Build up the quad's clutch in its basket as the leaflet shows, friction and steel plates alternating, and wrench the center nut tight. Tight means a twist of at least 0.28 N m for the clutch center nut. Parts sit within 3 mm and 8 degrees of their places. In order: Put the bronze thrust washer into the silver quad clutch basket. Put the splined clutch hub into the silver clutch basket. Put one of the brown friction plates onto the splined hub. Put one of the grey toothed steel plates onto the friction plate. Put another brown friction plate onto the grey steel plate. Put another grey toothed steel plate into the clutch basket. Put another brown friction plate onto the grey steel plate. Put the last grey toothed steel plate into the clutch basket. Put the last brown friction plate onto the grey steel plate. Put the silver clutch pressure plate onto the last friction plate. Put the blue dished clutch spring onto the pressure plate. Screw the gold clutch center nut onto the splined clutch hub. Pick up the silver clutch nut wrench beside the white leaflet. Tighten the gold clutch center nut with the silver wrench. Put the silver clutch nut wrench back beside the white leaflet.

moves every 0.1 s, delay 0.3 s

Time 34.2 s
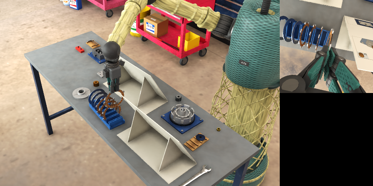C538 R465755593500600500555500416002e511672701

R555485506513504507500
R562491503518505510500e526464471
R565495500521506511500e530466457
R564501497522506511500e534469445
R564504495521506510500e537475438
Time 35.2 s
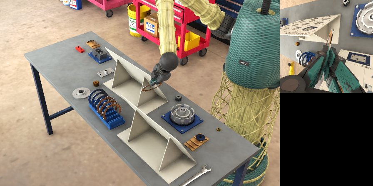C538 R525749594476579556531561427002e541643666

R554533490523506507500e537533427
R546541491522506507500e532544431
R537547493521505507500e530550437
R526550496518504505500e539546442
R517549498514503503500e548539449
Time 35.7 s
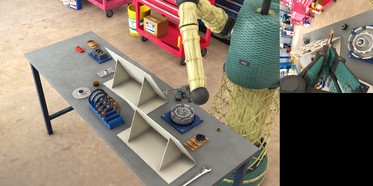C538 R555764588474545586513589457002e561657626

R510542499508501502500e533533465
R504536500503499501500e511529480
R500530501e500523489
R500525501500500500500e498519493
R501516500
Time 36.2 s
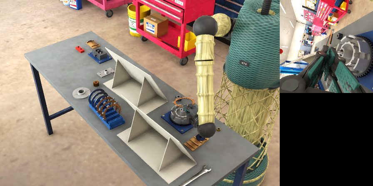C538 R564787586476523595506597478002e577675604

R501509500
R500504501
hold
hold
hold
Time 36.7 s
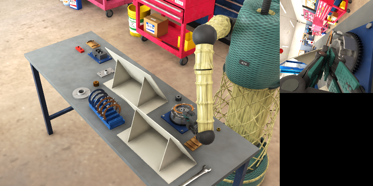C538 R564797586476522595506597478002e577685600

R500501499500500501500
R499504498500499501500
R499507499500499501500
R500508500
R500507500
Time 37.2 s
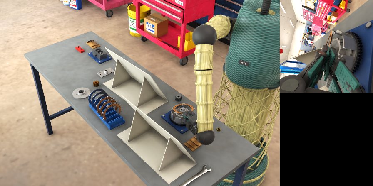C538 R563798586476522594505597478002e577685600

R500505500
hold
R501501500499500500510
hold
R500500499500500500500
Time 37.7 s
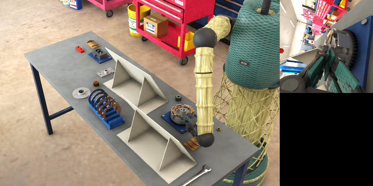C538 R563801586475522594504598478002e577688599

R501501497
R501500494
R502498491500500500492
R503498490e500503499
R503498492
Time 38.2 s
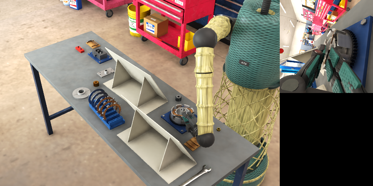C538 R563801585475522594504597478015e578689598

R502499495
hold
hold
hold
hold
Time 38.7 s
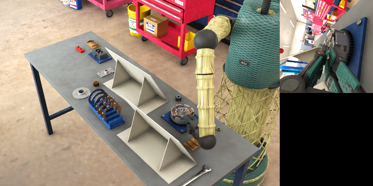C538 R565800581475522594504598478006e578690598

hold
R500496501499500499500
R499492502
R498488506498500499500
R498488510497500499500
R497492513
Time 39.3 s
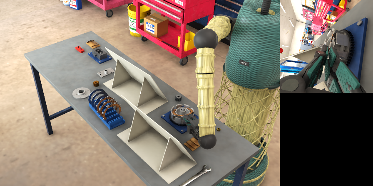C538 R564799582475523594505597477006e578689598

R496499514
R497505508e494502502
R499508502e496507499
R500509500e498508498
R501507500
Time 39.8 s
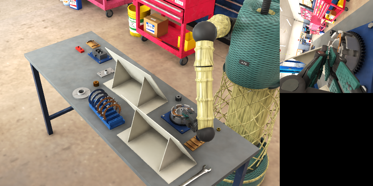C538 R563796588475526593506597475006e577681601

R502503496
R502498492
R502496492
R502496495
R501497497
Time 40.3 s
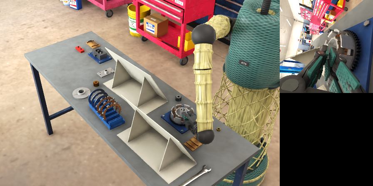C538 R563799586476526593506597475006e576685601

hold
hold
hold
R501497499
R501493497
R496490498
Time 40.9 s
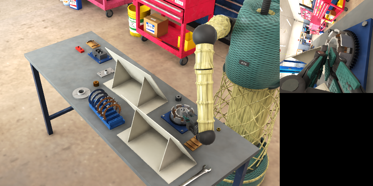C538 R564798584476526593506597475006e577685600

R490488502499500500500
R481487507496499499500e487483513
R471486511493499498500e479476521
R462484514487498496500e473465532
R454482515481496494512e467456544
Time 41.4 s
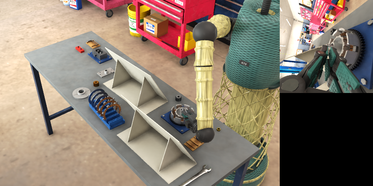C538 R559792585475529593507596472006e575679603

R449480516477495493500e461453556
R445480517476495492500e457455566
R443481516475495491500e455462573
R443482515475495490500e458468576
R443484515475495490500e475468567
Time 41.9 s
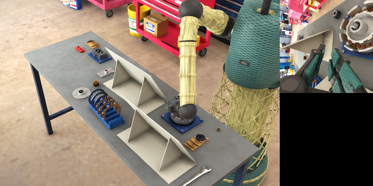C538 R537784593474557578517582446018e561662622

R443485514476495490500e492468555
R443486513476495489500e496474549
R441488513476495489500e491483548
R439492515476494489500e482493549
R439496517478494489500e476504546
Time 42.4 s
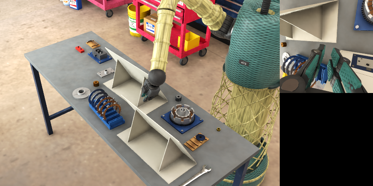C538 R505775602483590541536544418018e545643659

R440499518483495491500e471515540
R442502518489495494500
R446506518495495498500
R451509518499496500500
R459510516500497500500
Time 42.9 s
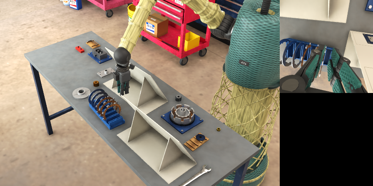C538 R472772611499600503549503413018e534642684

R467510514e484521508
R474509512500499501500e488517505
R481509510e491512503
R489508505e495508500
R495506502e497505499
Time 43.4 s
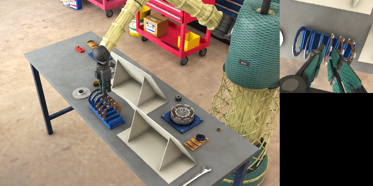C538 R447778622501600500555499416018e520658694

Re499502500
hold
hold
hold
hold
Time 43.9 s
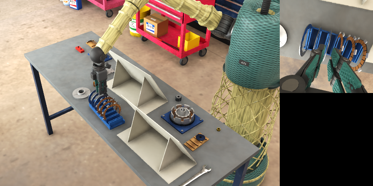C538 R444781623500600500555500416018e518661694

hold
R501502500
R501505500
R500510500
R500513499
R500514499
R500512500
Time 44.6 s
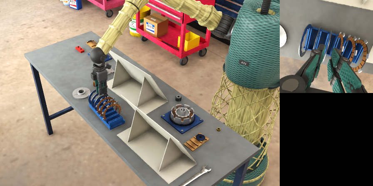C538 R444783623500600500555500416018e518662694

R501509500
R501505500
hold
hold
R501499500500500501482
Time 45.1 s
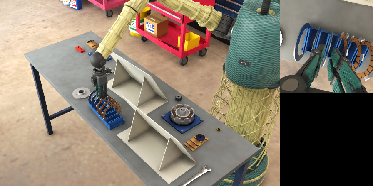C538 R444789623500600500555500416018e516664692

hold
hold
hold
hold
hold
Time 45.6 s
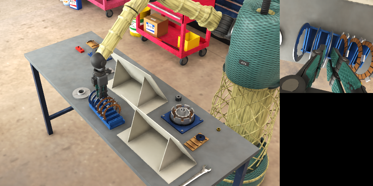C538 R444789623499600500555500416001e517664692

hold
hold
Re496505507
Re491511517
Re488516524
Re487518526
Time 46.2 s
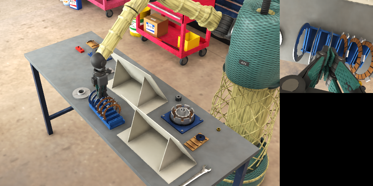C538 R444789623499600500555500416001e516665693

Re487520525
Re488521525
Re488524523
Re489524522
Re490524521
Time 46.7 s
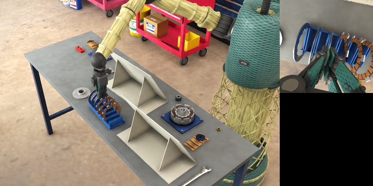C538 R444790623499600500555501416001e510675706

R501499499e490526519
R501499499e491527518
Re492526516
Re493526515
Re494525513
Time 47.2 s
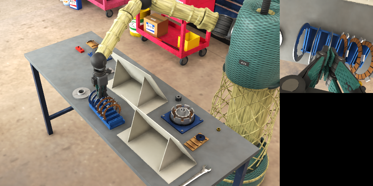C538 R444790623500600500555501416001e504688717

R501499500e495523511
Re497515507
hold
hold
R501494500
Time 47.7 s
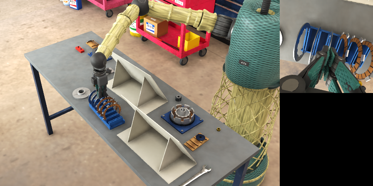C538 R444790623500600500555500416001e502699723

R501489500
R501480500
R501472500
R501461500e503489504
R501452499e504487504
